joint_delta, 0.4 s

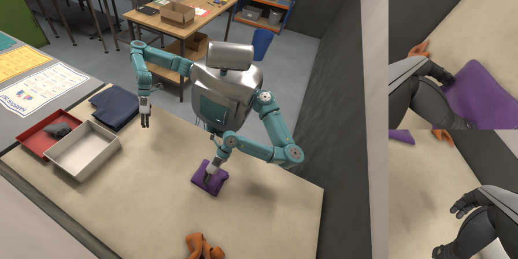R joints 137 75 -112 131 83 -55 28, 484 -241 913, 3 2 -100, 85 53 4, 67, tips 15 6 124, 22 88 125, 4 88 126. L joints 87 52 -73 128 46 -88 73, 528 191 838, 1 0 -100, -100 -2 -1, 83, tips 15 2 124, 21 -95 127, 4 -96 125. Torso joints 156. Base. Camera 923 282 1684, -55 -29 -79, -54 84 7

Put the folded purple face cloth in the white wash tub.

R500500500500500500500501t500500500i500499500m500500500 L490506496500490511499472t500480501i500505501m500507500 B500500500
